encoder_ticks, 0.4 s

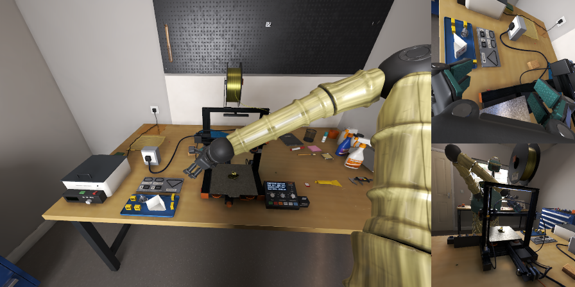R joints 139 43 37 132 49 36 62, 694 -122 255, 67 30 -68, 63 -71 31, 112. Torso joints 627. Base. Camera 135 -30 699, 81 -28 -52, -32 -95 0
3632,2540,2472,3555,2600,2457,2749,112,627,0,0,2048

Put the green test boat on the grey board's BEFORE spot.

3591,2612,2536,3548,2773,2631,2851,112,626,0,0,2048
